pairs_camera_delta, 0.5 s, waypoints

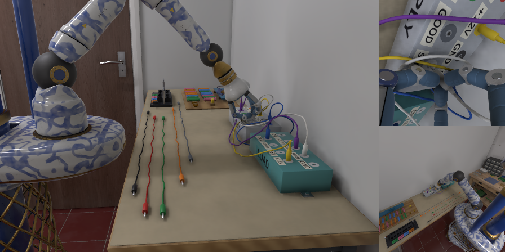R 221 -39 1032, 60 74 29, 80 -59 -13, 9, tips 0 -12 131, 11 6 132, -12 5 132. Base. Camera 1215, 0 -95 -31

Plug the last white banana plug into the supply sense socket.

position x=-9 y=-1 z=+0 rotation rx=-1.1 ry=-4.6 rz=+14.2 grip=-9 thumb thumb_x=+0 thumb_y=+3 thumb_z=-2 index index_x=-7 index_y=-3 index_z=-4 middle middle_x=+7 middle_y=-3 middle_z=-4 | base forward=+0 left=+0 turn_left=+0.0
